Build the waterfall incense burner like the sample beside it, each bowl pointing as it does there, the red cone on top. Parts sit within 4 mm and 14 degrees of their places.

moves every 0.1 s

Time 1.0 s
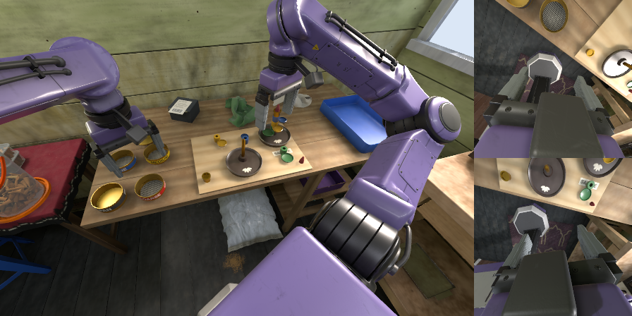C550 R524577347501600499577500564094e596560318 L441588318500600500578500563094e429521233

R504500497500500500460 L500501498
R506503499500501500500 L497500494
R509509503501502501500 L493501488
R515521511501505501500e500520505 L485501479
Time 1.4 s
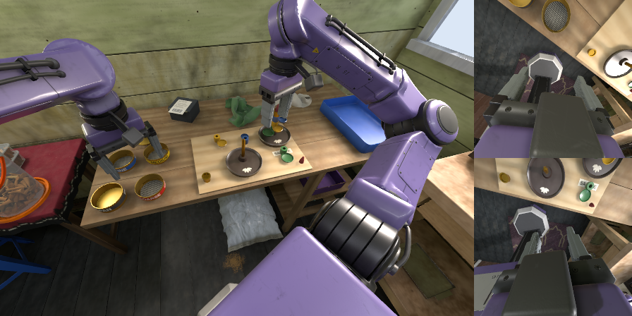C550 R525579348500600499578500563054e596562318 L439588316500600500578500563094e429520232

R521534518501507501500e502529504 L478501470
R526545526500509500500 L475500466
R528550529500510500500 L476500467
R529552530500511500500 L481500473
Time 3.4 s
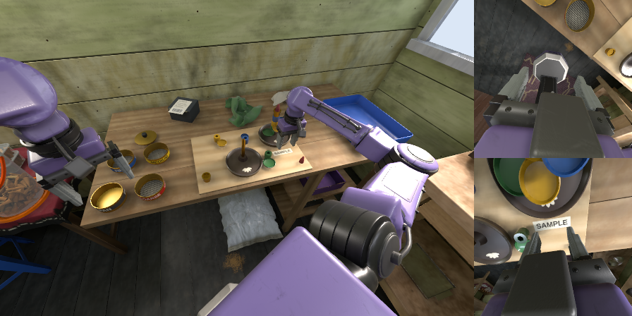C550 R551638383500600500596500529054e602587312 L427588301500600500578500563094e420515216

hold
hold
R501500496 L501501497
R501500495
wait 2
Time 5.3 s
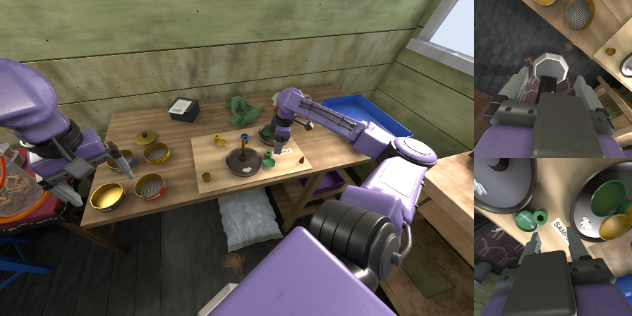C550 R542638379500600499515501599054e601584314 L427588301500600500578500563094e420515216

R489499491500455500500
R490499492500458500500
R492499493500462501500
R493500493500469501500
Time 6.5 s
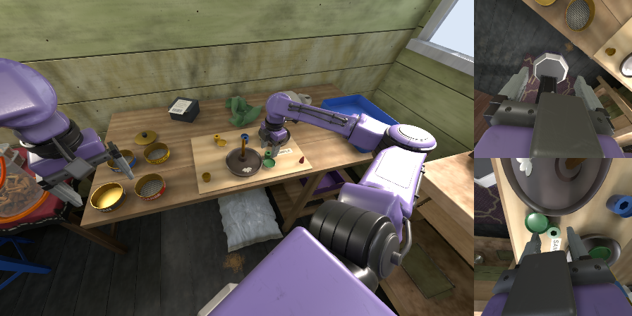C550 R533641376500600499448501585054e598578318 L427588301500600500578500563094e420515216

R503516497
R503512497
R503507496500500500460
R503503496501500500460
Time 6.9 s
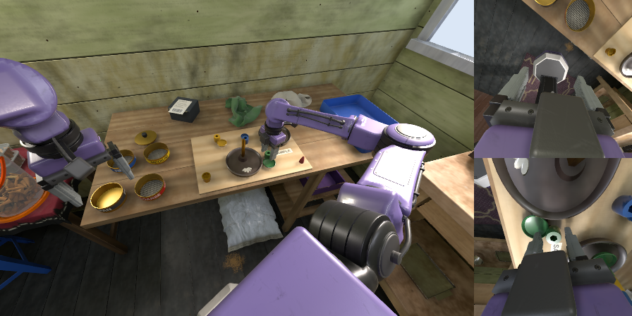C550 R533645376500600499448501585031e598577319 L427588301500600500578500563094e420515216

R503501496500500500460
R502500496500500500490
R502500497500500500490
R502500497500500500490
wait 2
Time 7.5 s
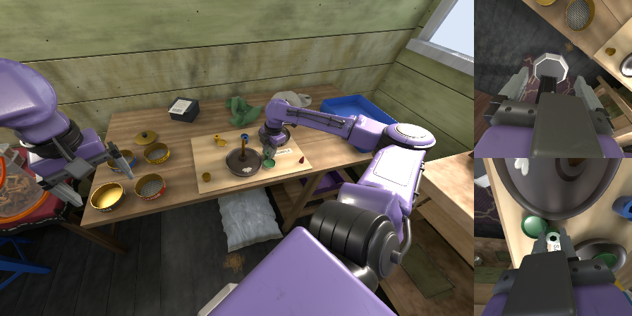C550 R533645376500600499448501585028e598577319 L427588301500600500578500563094e420515216

hold
R503500497
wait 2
R505493497501500501500
R507484498501502501500
R508466498501508501500
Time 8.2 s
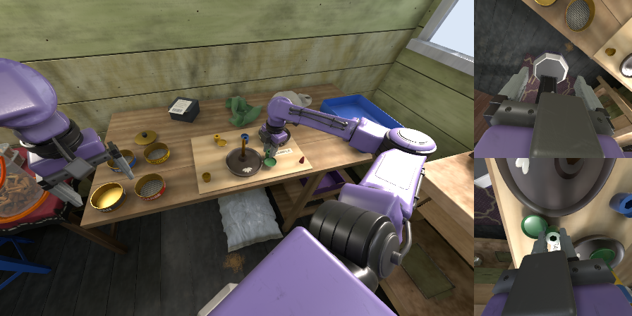C550 R534642376499600500449500586028e599579317 L427588301500600500578500563094e420515216

R505450497500517500500
R496439495500524499500
R484437494500529499500
R469443492500531499500
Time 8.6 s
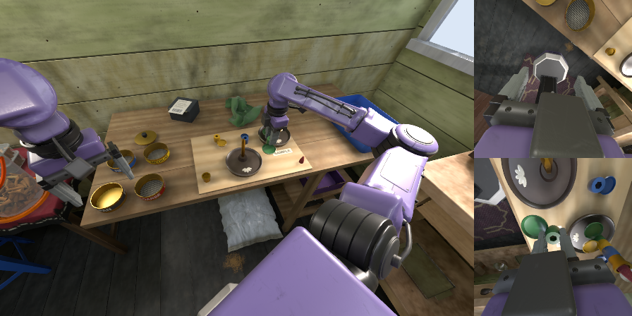C550 R531622376500600501476499597028e598577318 L427588301500600500578500563094e420515216

R458450491500531500500
R452461489499530500500
R451471490500527501500
R456486490500523501500
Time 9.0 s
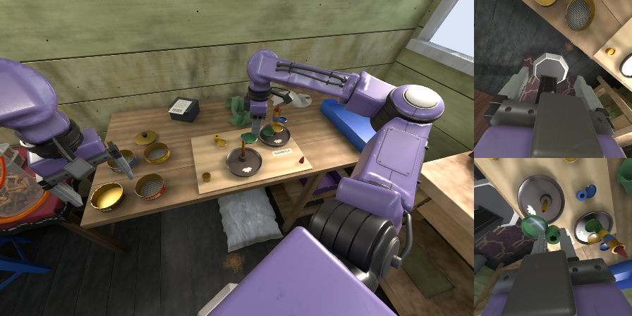C550 R514608373501600501512499599028e588557324 L427588301500600500578500563094e420515216

R465498492500518501500
R478508494500512501500
R489512496500506501500
R497512498
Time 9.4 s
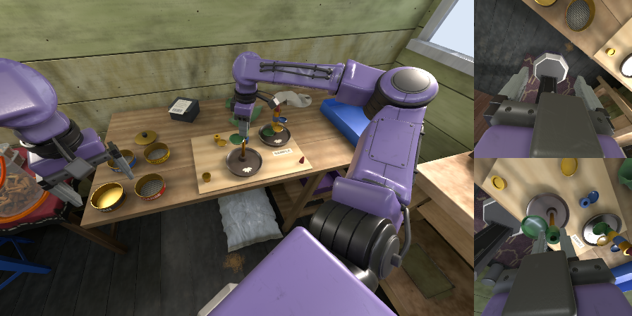C550 R506610372500600501526499597028e581550326 L427588301500600500578500563094e420515216

R501508498
hold
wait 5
R503500498
hold
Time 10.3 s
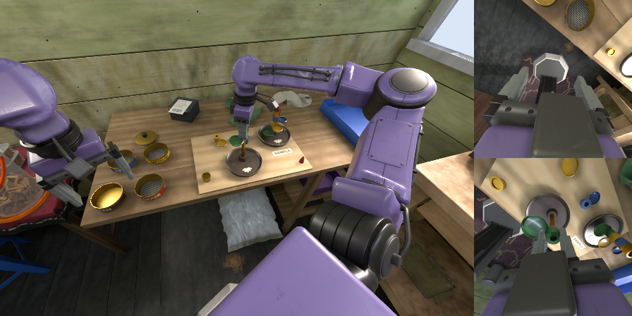C550 R506612372500600501526499597028e581550326 L427588301500600500578500563094e420515216

hold
R503502497499501500500
R504504497498501501500
R503507497
R503509498
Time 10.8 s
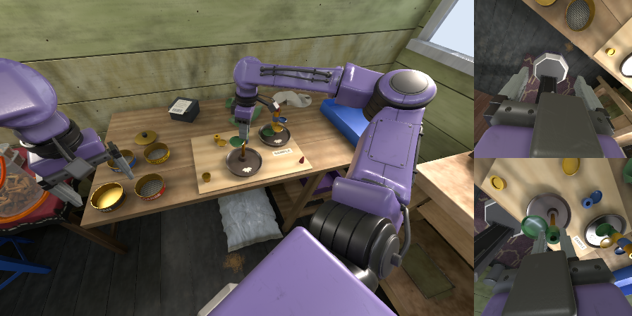C550 R506613372499600499526501596028e581551326 L427588301500600500578500563094e420515216

R502511498
R502514498
R502520498
R503527498
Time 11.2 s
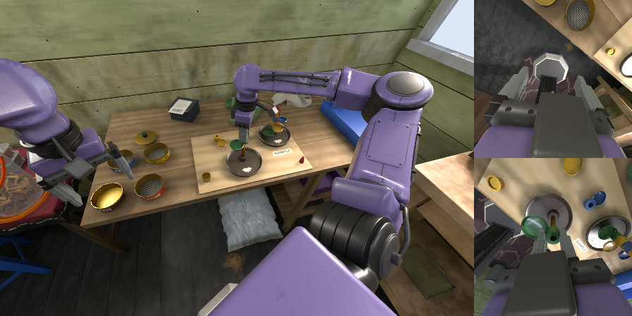C550 R506618371499600499526501597028e581552327 L427588301500600500578500563094e420515216

R503535498500500500500
R503540498
R503540498e483508512
R503535498e483506511
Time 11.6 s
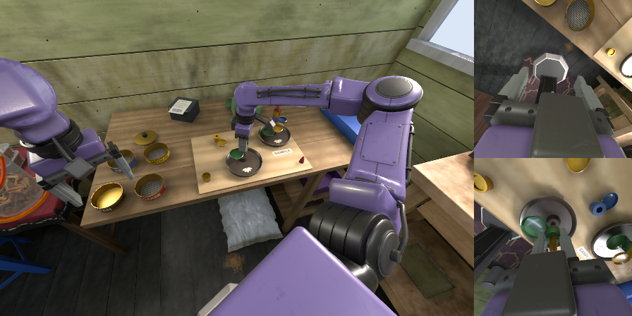C550 R506631371499600499526501597028e580555328 L427588301500600500578500563094e420515216

R503524498e484505510
R503513498
R502505498
hold
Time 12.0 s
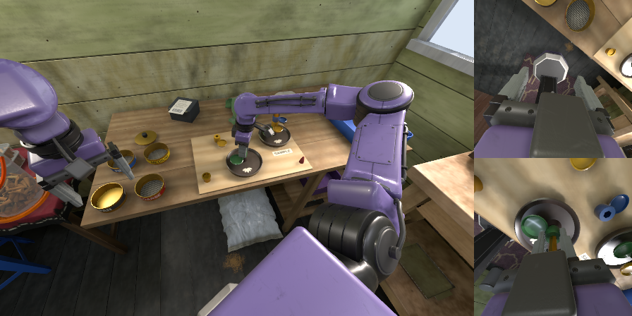C550 R506638371499600499526501597028e580558329 L427588301500600500578500563094e420515216

hold
hold
R503500498500500500526
hold
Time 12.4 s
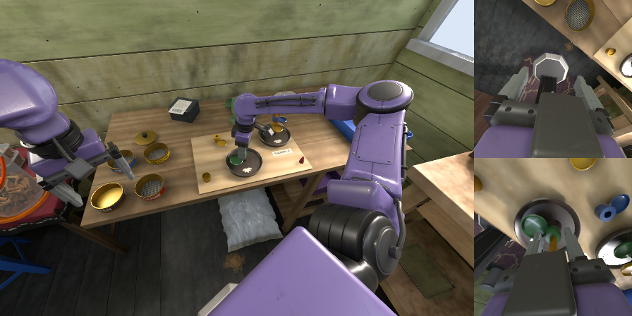C550 R506638371499600499526501597054e579558330 L427588301500600500578500563094e420515216

hold
R502500499
R501499499
R501492500501500499500
R498484503501499499500
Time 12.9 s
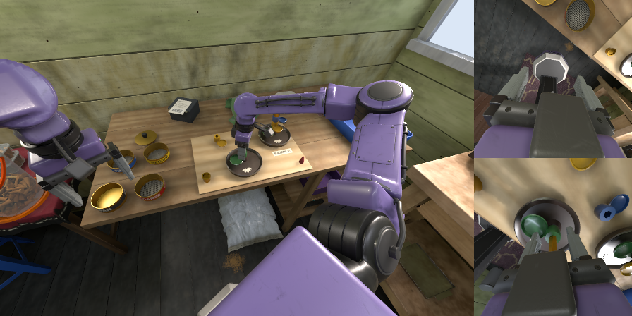C550 R506637371499600499526501597054e579557329 L427588301500600500578500563094e420515216

R488477514501495499500
R475476527500491499500
R463484538500484499500
R456495543500479500500e426503521
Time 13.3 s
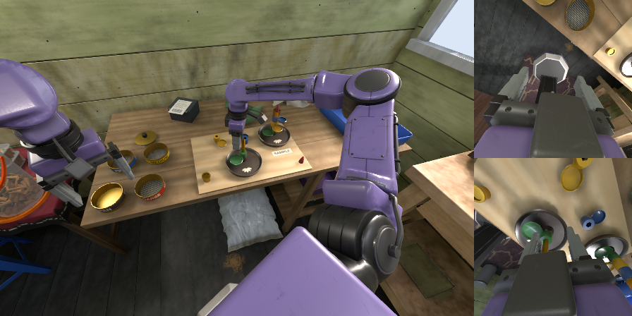C550 R499629380501600499516500599054e568552333 L427588301500600500578500563094e420515216

R455505544501476501500
R458511542501476501500
R465515535501479501500
R472517527501483500500
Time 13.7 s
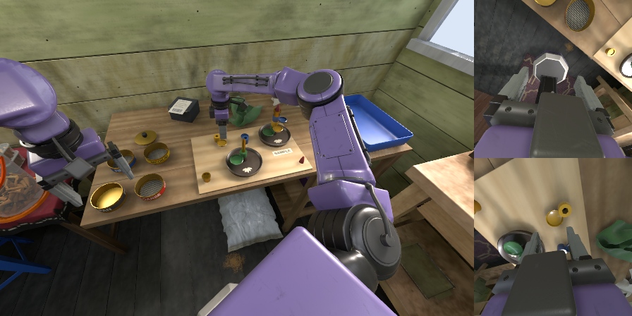C550 R484632396501600499488501599054e546557338 L427588301500600500578500563094e420515216

R482518517501489500500
R490516510501494500500
R497512504
R501507500501499501500
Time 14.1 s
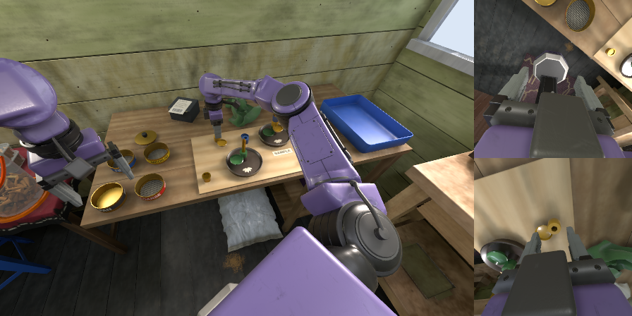C550 R478637401501600499478501597054e535563338 L427588301500600500578500563094e420515216

hold
R503501497
hold
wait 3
R502500498
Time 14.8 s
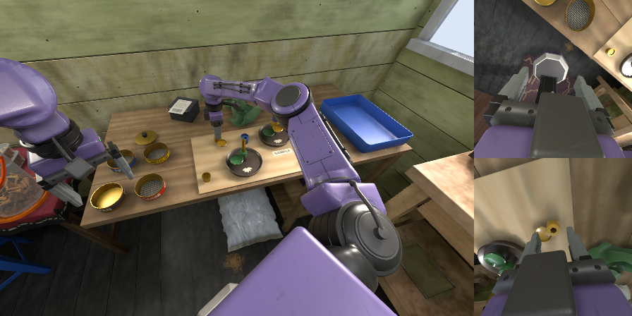C550 R478638402500600500477500597054e535563338 L427588301500600500578500563094e420515216

R501500498
hold
hold
hold
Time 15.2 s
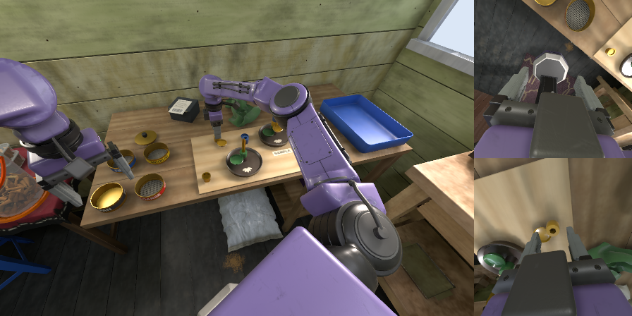C550 R477638402500600500477500597054e535564338 L427588301500600500578500563094e420515216

hold
R502505496
R502511496
R502517496
R503517497
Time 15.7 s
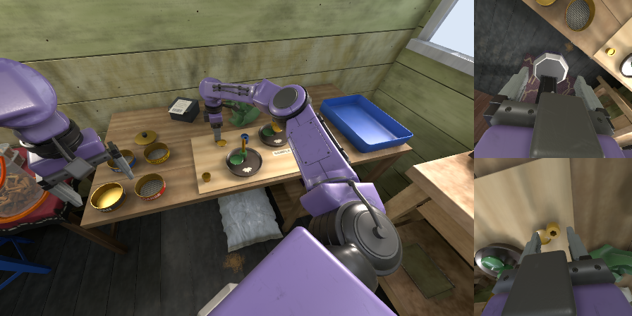C550 R477642402500600500477500597054e534565339 L427588301500600500578500563094e420515216

R503513497
R503507497
hold
hold
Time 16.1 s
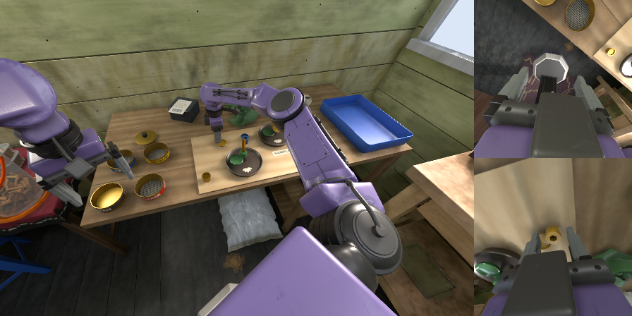C550 R477645402500600500477500597054e534567339 L427588301500600500578500563094e420515216

hold
R502500497500501500460
R502500497500501500460
R502500496500500500460
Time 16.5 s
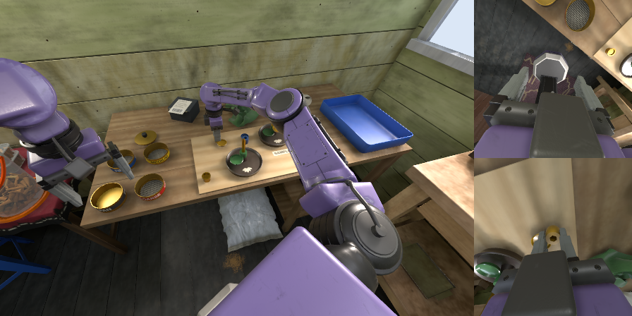C550 R477645402500600499478501598028e533567339 L427588301500600500578500563094e420515216

R503499496501500500472
hold
hold
hold
hold
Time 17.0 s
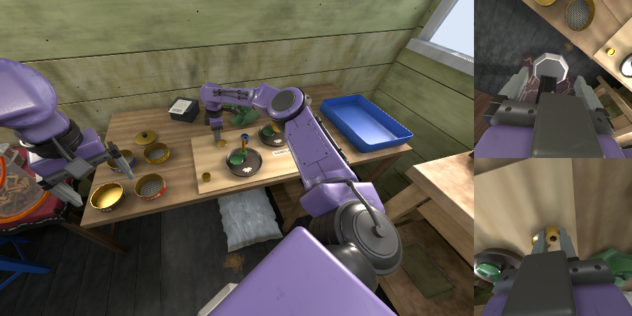C550 R477645402500600500478500598028e534566339 L427588301500600500578500563094e420515216

R503492497
R503482496500501499500
R505464494500505499500e494495498
R508450491500510500500
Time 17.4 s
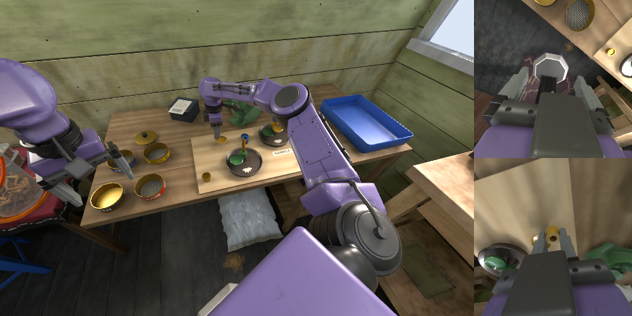C550 R478638401501600500481500598028e535564338 L427588301500600500578500563094e420515216

R515441485500514500500
R522441479500515500500
R529446471500516499500
R535453464500516499500
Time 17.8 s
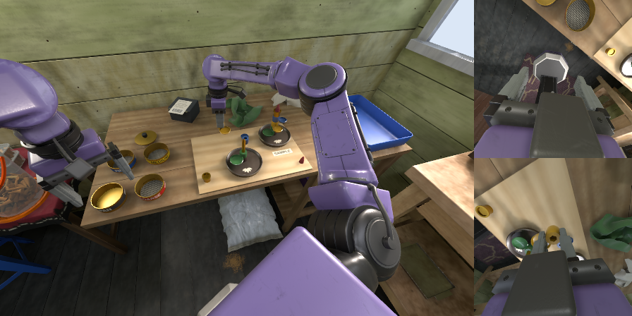C550 R485618394500600501499499600028e548552336 L427588301500600500578500563094e420515216

R541462458499516499500e543481488
R545471455499516500500
R545482455499515500500
R542492458499514499500
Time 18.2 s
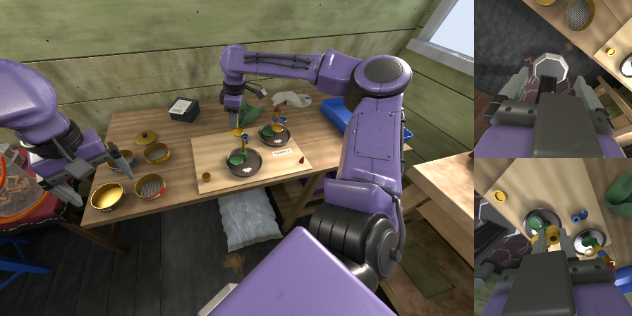C550 R499608379499600501518499598028e569546330 L427588301500600500578500563094e420515216

R532503467499510499500
R522511478498507499500
R512513488
R506511494
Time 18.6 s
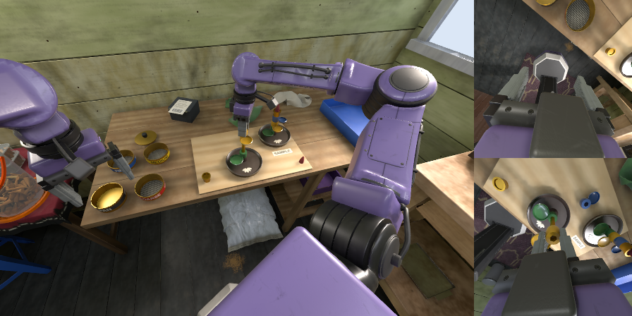C550 R506611372500600500526500597028e580549326 L427588301500600500578500563094e420515216

hold
hold
hold
hold
hold
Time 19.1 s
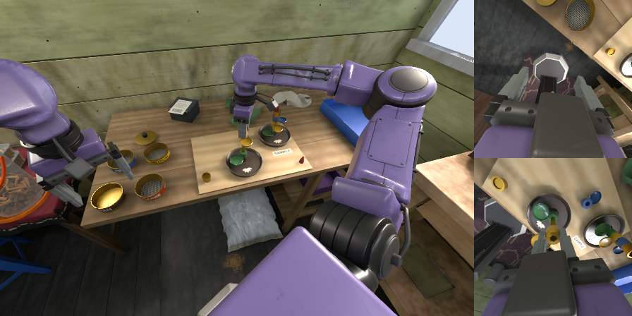C550 R506612372500600500526500597028e580549326 L427588301500600500578500563094e420515216

R503500498
hold
hold
hold
R503503498501501500500e490501506
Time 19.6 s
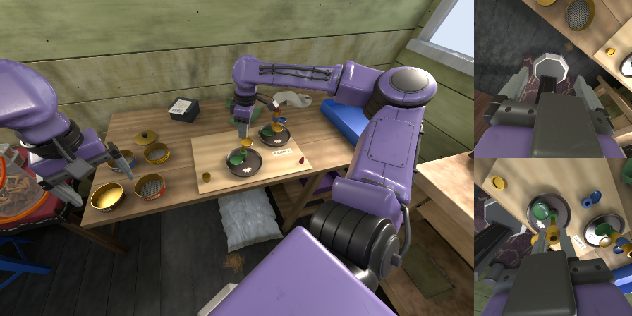C550 R506612371500600500526500597028e581550326 L427588301500600500578500563094e420515216

R503506498
R504509497
R503510498
R503511498
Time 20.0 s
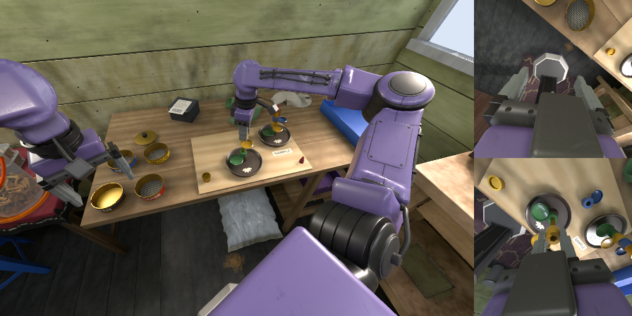C550 R506615371500600501527499596028e581552326 L427588301500600500578500563094e420515216

R502514498
R502521498
R502529498
R502534498
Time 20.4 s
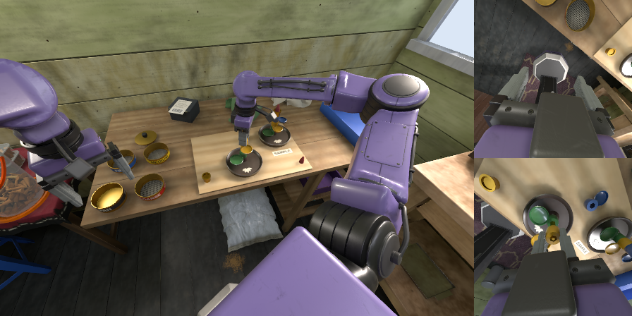C550 R506623371500600500527500596028e581553327 L427588301500600500578500563094e420515216

R502534498
R502524498
R502513498
hold
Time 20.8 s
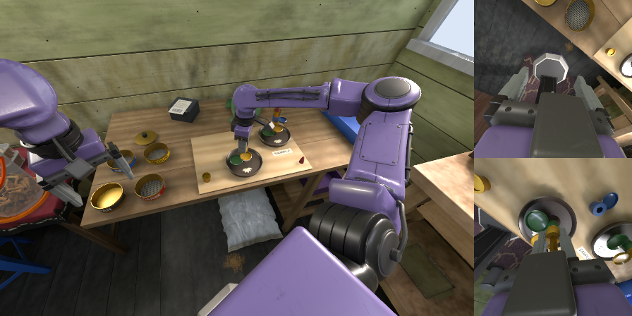C550 R506631371500600500526500596028e580555328 L427588301500600500578500563094e420515216

R503501498
hold
hold
R502500498500500500526
hold
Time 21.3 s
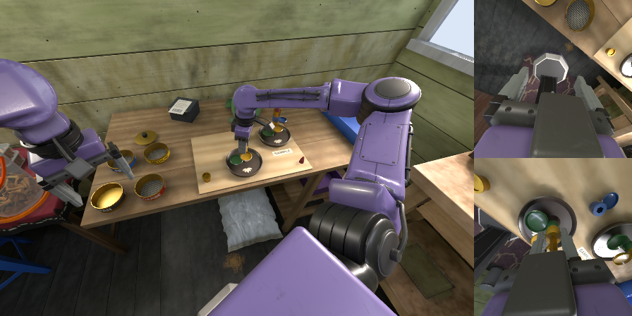C550 R506631371500600501526499596048e580555328 L427588301500600500578500563094e420515216

hold
hold
R502496499
R502488499
R503474499499495500500e492493502
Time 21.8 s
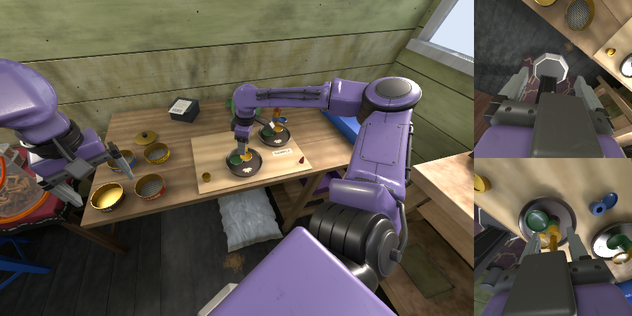C550 R506630371500600500526500596054e580555328 L427588301500600500578500563094e420515216

R503457501499486500500e492490501
R504451510499477500500
R505455525500472500500
R506478538500471500500
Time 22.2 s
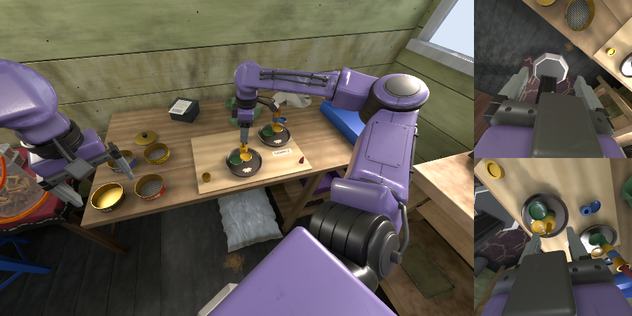C550 R507614375500600500504500600054e580553328 L427588301500600500578500563094e420515216

R507507546500471500500
R508533546500471500500
R508548543501471500500
R507551534501474500500
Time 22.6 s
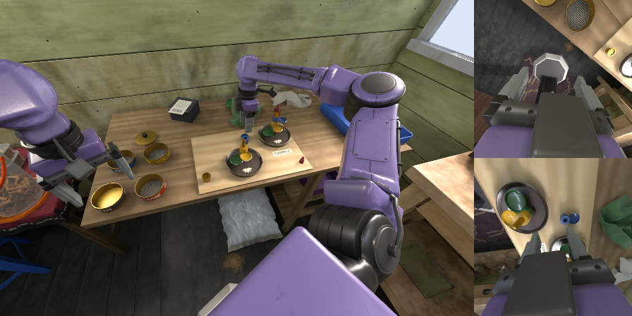C550 R509621392500600498468501595054e572555332 L427588301500600500578500563094e420515216

R505547523501477500500
R504539513501483500500e474520513
R503530506502490500500
R503522501502495500500
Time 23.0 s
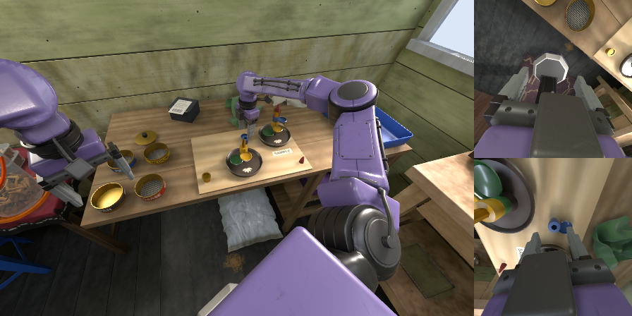C550 R510635399500600499447501585054e567561335 L427588301500600500578500563094e420515216

R502513499
hold
R501502498
hold
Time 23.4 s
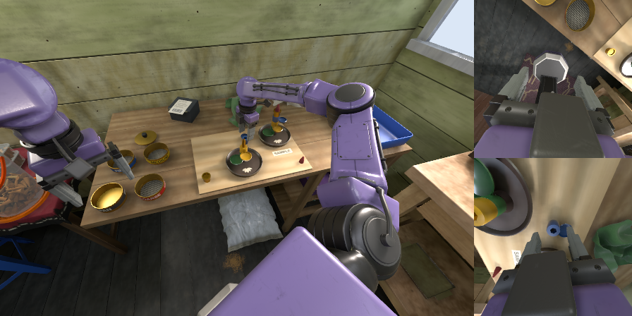C550 R510639399500600500445500584054e567562336 L427588301500600500578500563094e420515216

hold
hold
R502506498
R502512498
R502517498
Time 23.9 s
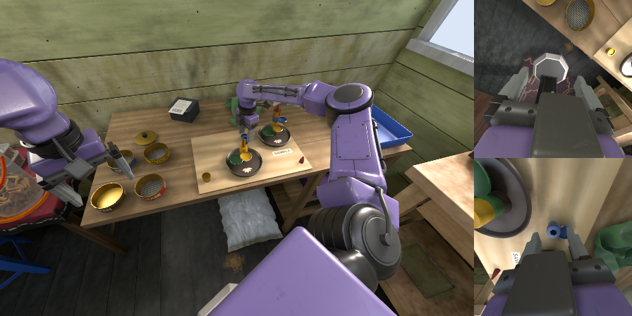C550 R510641399500600500445500584054e567562336 L427588301500600500578500563094e420515216

R501517498
R501513498
R501508498
R502503498
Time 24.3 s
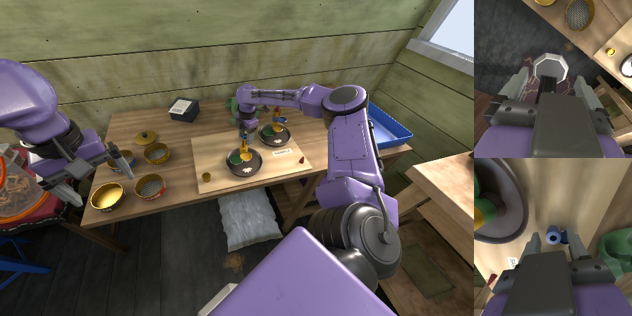C550 R510646399500600500445500584054e566564337 L427588301500600500578500563094e420515216

R502501498500501500500
R502500498
R502500498500500500460
R502499498500500500460
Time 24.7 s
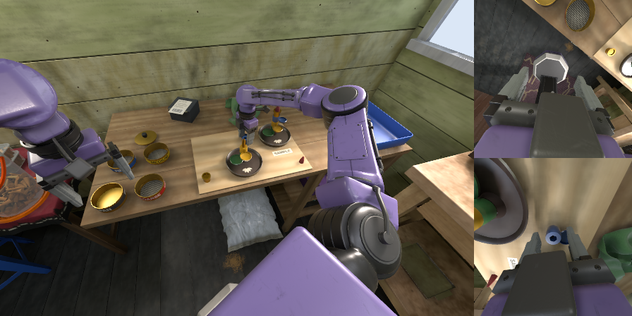C550 R510646399500600500446500584040e565564337 L427588301500600500578500563094e420515216

R502499498500500500460
R501499498500500500472
R501500498
hold
R502500498
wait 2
R502492496501501500500
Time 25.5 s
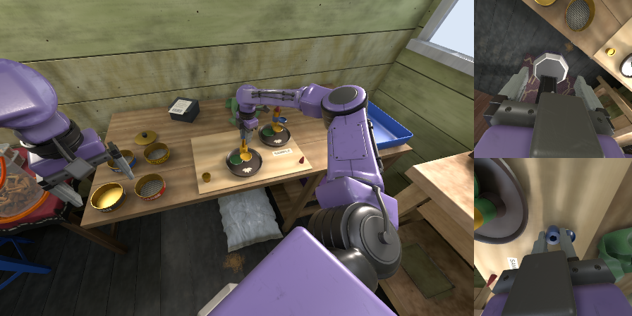C550 R510646399500600499446500584028e565564337 L427588301500600500578500563094e420515216

R501484495501504500500
R501475491501515500500
R500471487500529499500e493489500
R500470483499539499500e495486498
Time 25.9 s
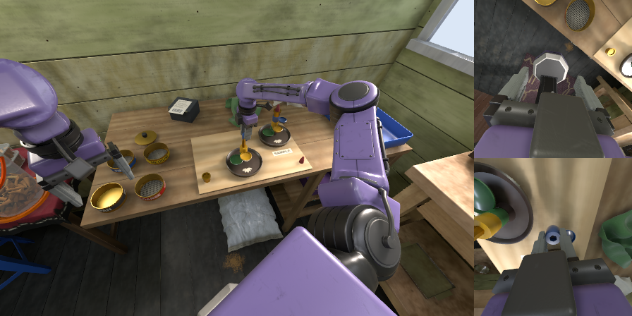C550 R509637396500600501466499594028e568561335 L427588301500600500578500563094e420515216

R499469481499543500500e495485498
R500470480500545500500e496483497
R500470478500545500500e496482496
R500470477499545499500e494481496
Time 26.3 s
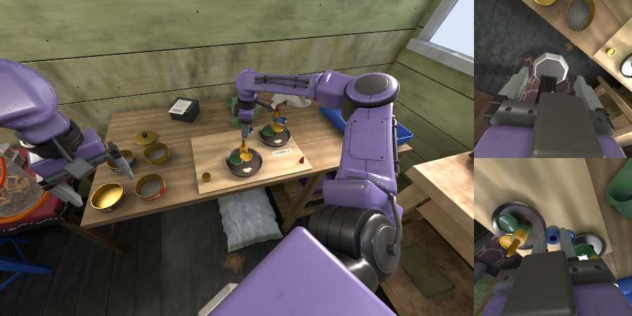C550 R508626390500600501520499598028e572555332 L427588301500600500578500563094e420515216

R499470476499545500500e494480495
R499471476499546500500e493479495
R499472475500546500500e493478494
R500473475500545499500e492477493
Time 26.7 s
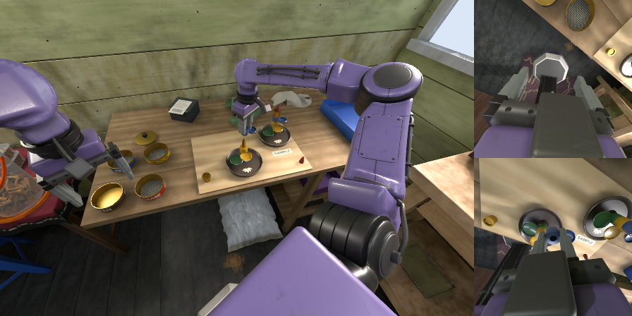C550 R507616382500600500569500573028e575548328 L427588301500600500578500563094e420515216

R499474474500544499500e490477493
R500479475499540499500
R500486477499534500500
R500496482499523500500
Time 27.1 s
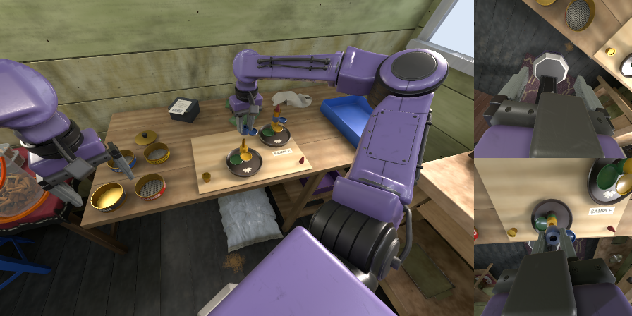C550 R507609374500600500594500534028e577541324 L427588301500600500578500563094e420515216

R501505486500514500500
R501508492
R502507495
R502504498
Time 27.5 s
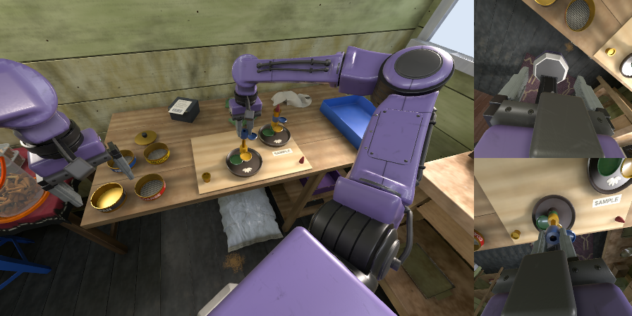C550 R506611371500600500597500526028e577540323 L427588301500600500578500563094e420515216

hold
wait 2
R502503498
R503506498501501501500
R503509498
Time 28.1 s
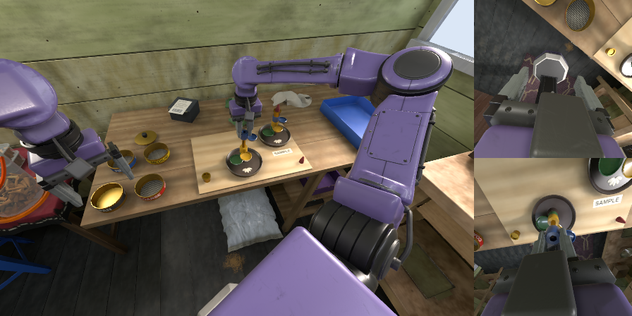C550 R506613371500600500597500526028e578541323 L427588301500600500578500563094e420515216

R503510498
R502511498
R502513498
R502519498e487507511
